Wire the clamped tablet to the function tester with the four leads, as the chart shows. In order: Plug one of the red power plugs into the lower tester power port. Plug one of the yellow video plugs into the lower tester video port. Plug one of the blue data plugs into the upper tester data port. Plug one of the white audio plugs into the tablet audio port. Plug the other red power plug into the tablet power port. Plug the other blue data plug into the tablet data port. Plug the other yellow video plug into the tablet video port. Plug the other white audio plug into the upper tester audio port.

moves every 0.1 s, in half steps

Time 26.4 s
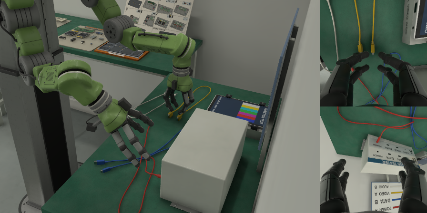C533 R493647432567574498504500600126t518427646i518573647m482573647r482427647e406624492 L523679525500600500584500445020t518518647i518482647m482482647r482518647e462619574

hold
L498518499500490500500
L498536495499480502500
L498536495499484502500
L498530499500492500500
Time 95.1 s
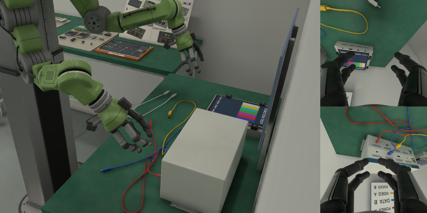C533 R493647433567574498503500600019t518482646i518517646m482518647r482482646e406622493 L542654570547588490523499597093t518556647i518447647m482446647r482554647e439616593

L461524497502442526500t500493500i500512494m500511496r500489496
L461524497500442525500t500492500i500512488m500512490r500488490
L460532499497442526500t500492499i500513485m500512485r500488485
L460540499493442526500t500491495i500511489m500511487r500489487
L460552499491440525500t500491491i500510494m500510492r500490492
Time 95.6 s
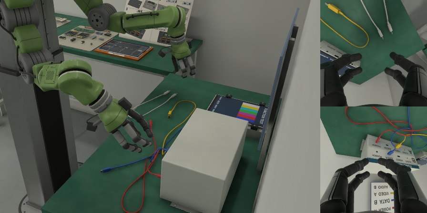C533 R493647433567574498503500600019t518482646i518517646m482518647r482482646e406622493 L529664569521597511463497593059t518543645i518469632m482467633r482533633e445612591

L462562500489442524500t500491488i500510498m500511497r500489497
L463570501487444520500t500489489i500511500m500511500r500489500
L465572502486448517500t500490492i500505500m500505500r500495500
L471558503488460514500t500492496i500505500m500505500r500495500
L478540502491472509500t500492499i500502500m500503500r500497500
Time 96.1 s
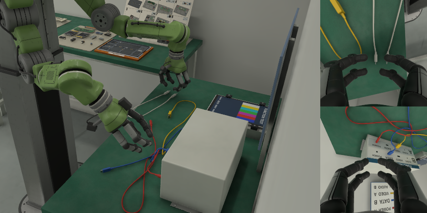C533 R493647433567574498503500600019t518482646i518517646m482518647r482482646e406622493 L519682569498600505424495565032t518528631i518480631m482479631r482521631e448613590

L488520501494486503500t500493500m500503500r500497500
L495506502497496501500
Lt500495500
Lt500499499i500503499m500503499r500497499
Lt500495497i500510495m500510495r500490495
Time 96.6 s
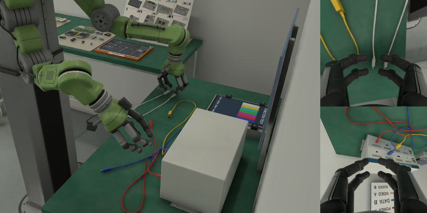C533 R493647433567574498503500600019t518482646i518517646m482518647r482482646e406622493 L518685569496600503420495559022t518519631i518482631m482482631r482518631e447613590

Lt500500499i500501499m500502499r500498499
Lt500499501i500497501m500498501r500502501
hold
Li500497502
hold
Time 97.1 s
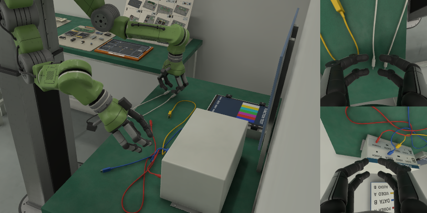C533 R493647433567574498503500600019t518482646i518517646m482518647r482482646e406622493 L518685569496600503420495560020t518518631i518482631m482483630r482517630e447613590

L498502499
L496518498500504500500
L496534500502508501500
L497536501502508501500
L497530501
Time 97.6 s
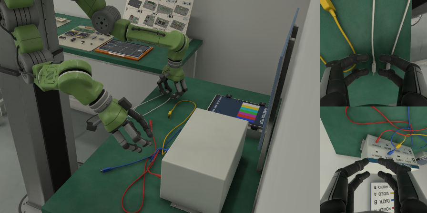C533 R493647433567574498503500600019t518482646i518517646m482518647r482482646e406622493 L517692569495600504423494563020t518518631i518482631m482483630r482518630e448615590

L498526499499502497500
L497522501
L497512501
L497504501500500500500
hold
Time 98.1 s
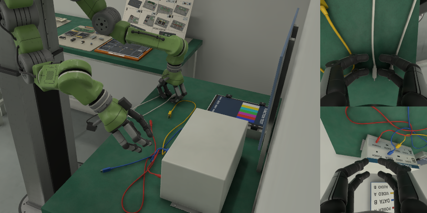C533 R493647433567574498503500600019t518482646i518517646m482518647r482482646e406622493 L517696569496600504423494564020t518518631i518482631m482483630r482518630e448616590

Lt500496500i500503500m500503500r500498500
Lt500494500i500505500m500505500r500495500
Lt500494500i500505500
Lt500496500i500505500m500505500r500495500
Lt500497500i500505500m500505500r500495500
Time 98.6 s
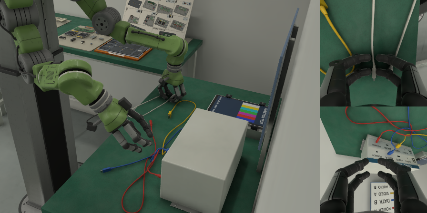C533 R493647433567574498503500600019t518482646i518517646m482518647r482482646e406622493 L517696569496600504423494564008t518512631i518488631m482488630r482513630e448616590

Lt500497500i500505500m500505500r500501500
Lt500497499i500505499m500505500
Lt500496500i500505500m500499500r500502500
Lt500496500i500505500m500499500
Lt500496500i500505500m500498500
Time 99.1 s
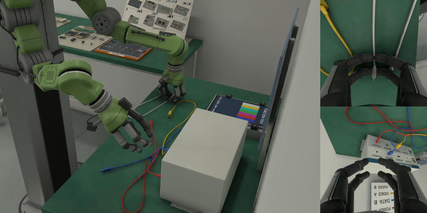C533 R493647433567574498503500600019t518482646i518517646m482518647r482482646e406622493 L517696569496600504423495564000t518508631i518493631m482490631r482514631e448616590

Lt500495499i500506499
Lt500497499i500502499
Lt500497497i500505496m500504498r500496498
L499500502t500495496i500508495m500507497r500494497
hold
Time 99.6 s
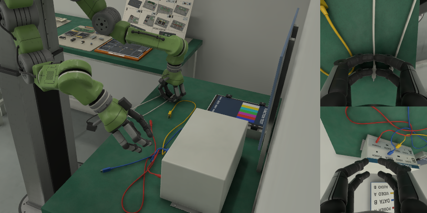C533 R493647433567574498503500600019t518482646i518517646m482518647r482482646e406622493 L517696569496600504423494564000t518507632i518493632m482491630r482512630e448616590

hold
hold
L499490502t500495496i500509495m500506497r500494498
Re500498500 L499478502i500510494r500493497e497502501
L497468501t500494496m500507496
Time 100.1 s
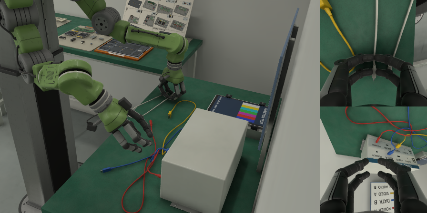C533 R493647433567574498503500600019t518482646i518517646m482518647r482482646e406622493 L517692569496600504423495564000t518507632i518494632m482492630r482512630e448616590

L498460499500504500500t500493495i500511493m500508495r500492496
L499446490500518500500t500492495i500512493m500509495r500491496
L500438479498536499500t500492494i500512492m500510494r500490495
L501448469498552499500t500491494i500513492r500490494
L500464462498562499500i500514491m500511493r500489494
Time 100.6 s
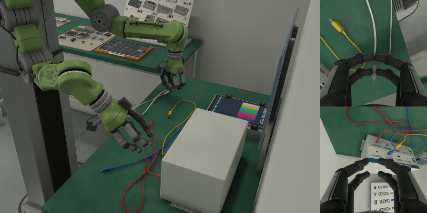C533 R493647433567574498503500600019t518482646i518517646m482518647r482482646e406622493 L517679563499600504447496584000t518507632i518494632m482492630r482512630e447613590

L501474460498566499500t500490493i500515490m500512492r500488493
L501482460497566501500m500513492r500487493
L500494457497566501500t500489492i500516489r500487492
L501506455496566500500i500517489m500514491r500486492
L501518455496564500500t500488492i500517488m500515490r500485491
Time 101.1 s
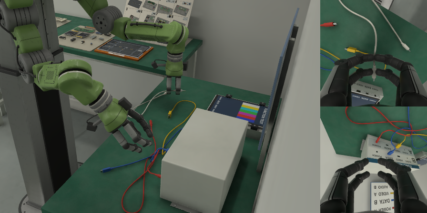C533 R493647433567574498503500600019t518482646i518517646m482518647r482482646e406622493 L518677551500600501508499600000t518507632i518494631m482492630r482512630e450614587

L500524457497560501500t500488491i500518487r500484490
L500522466497548501500t500487491i500519487m500516489
L501514478498532499500t500487490i500520485m500517488r500483489
L499506488498516499500t500486490m500518488r500482489
Lt500486489i500521484m500519487r500481488
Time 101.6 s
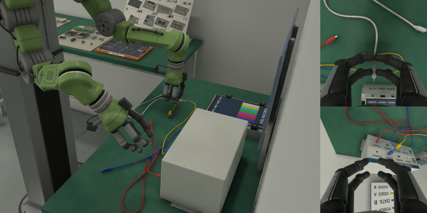C533 R493647433567574498503500600019t518482646i518517646m482518647r482482646e406622493 L519682544500600500539500592000t518507632i518494631m482492630r482512630e453616584

L498498504498500499500t500485489i500522484
Li500522483m500520486r500480487
L499500502t500484488i500523482m500521485r500479486
Lt500484487i500524481r500478485
Lt500483487m500522484
L503498499i500525480m500523483r500477484
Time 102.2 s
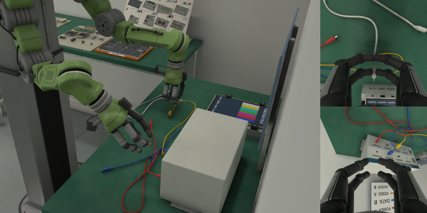C533 R493647433567574498503500600019t518482646i518517646m482518647r482482646e406622493 L519682544500600500539500592000t518507632i518494631m482492630r482512630e453616584

L520498493500502500500t500483486i500526479m500523482
L538502484501504498500t500482486m500524482r500476483
L545504479t500482485i500527478m500525481r500475482
L543504480499502497500t500481484i500527477m500525480
L538506484i500528476r500474481
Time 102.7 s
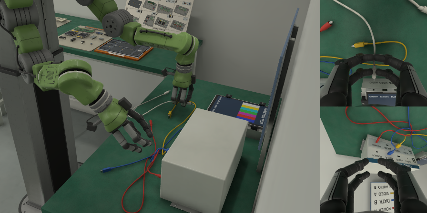C533 R493647433567574498503500600019t518482646i518517646m482518647r482482646e406622493 L528683539501600500541500591000t518506632i518494631m482492630r482512630e462615579

L533508486m500526479r500473480
L530508487498500499500t500480483i500529474m500527478r500473479
L526508489m500527477r500472478
L515504494t500479482i500530473m500528477
L503500499i500530472m500528476r500471477
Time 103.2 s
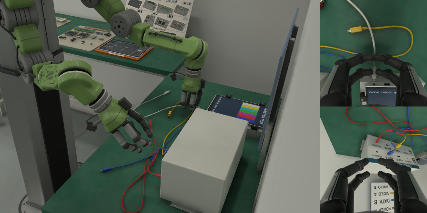C533 R493647433567574498503500600019t518482646i518517646m482518647r482482646e406622493 L536685536501600500541500591000t518506632i518494631m482492630r482512630e469613575

L499498502t500478481i500531471m500529475
hold
hold
Lr500470476
hold
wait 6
